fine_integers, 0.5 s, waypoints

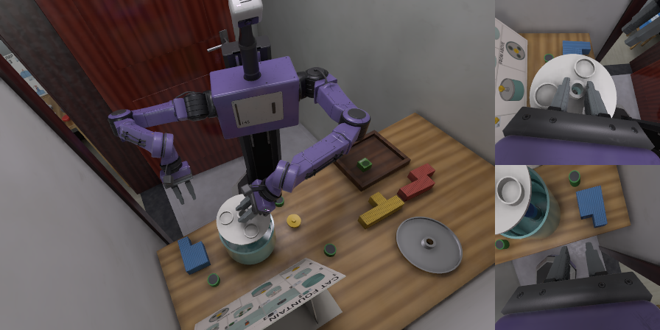R 447 -307 183, 39 9 -92, 23 -97 0, 32. L 558 -125 201, 4 -70 -71, -100 -7 1, 30. Base. Camera 976 -56 983, -61 -3 -79, 14 98 -14
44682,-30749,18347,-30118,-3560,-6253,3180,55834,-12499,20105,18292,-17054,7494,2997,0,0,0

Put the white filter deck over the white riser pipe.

44684,-30765,18333,-30115,-3557,-6249,3180,56031,-12487,15239,18277,-17060,7471,2452,1,0,0
